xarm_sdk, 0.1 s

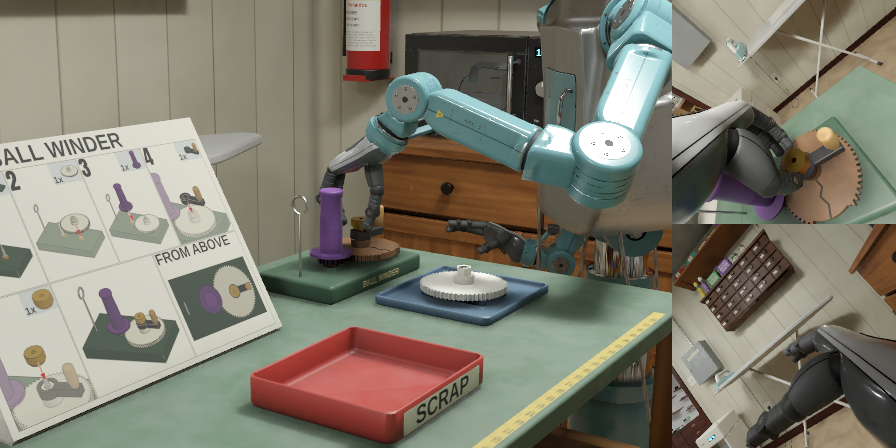R 220 -386 745, 89 46 5, 42 -86 29, 96, tips 15 -12 123, 21 106 124, 4 106 125. L 516 275 936, 0 0 -100, -85 52 0, 33, tips 11 -22 124, 21 -70 126, 4 -70 125. Base. Camera 613 1784 1270, -4 -97 -22, -100 5 0
right.set_servo_cartesian([220.2, -385.7, 745.1, 79.6, -73.0, 127.2])
right.set_gripper_position(850)
right.move_thumb(15.0, -12.0, 123.1)
right.move_index(21.2, 105.6, 124.3)
right.move_middle(4.0, 106.3, 125.3)
left.set_servo_cartesian([515.6, 275.1, 935.8, -179.8, 0.0, -121.5])
left.set_gripper_position(292)
left.move_thumb(11.1, -22.0, 124.2)
left.move_index(21.2, -70.1, 125.7)
left.move_middle(3.7, -69.8, 124.8)
base.move(0.0, 0.0, 0.0)

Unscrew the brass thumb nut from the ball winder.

right.set_servo_cartesian([220.4, -386.0, 744.9, 79.6, -73.0, 127.2])
left.set_servo_cartesian([504.5, 272.6, 936.7, -179.9, 0.0, -121.4])
left.set_gripper_position(295)
left.move_thumb(14.5, -21.2, 125.0)
left.move_index(21.1, -70.1, 125.7)
left.move_middle(3.7, -69.8, 124.7)
base.move(-0.1, -0.2, 0.0)
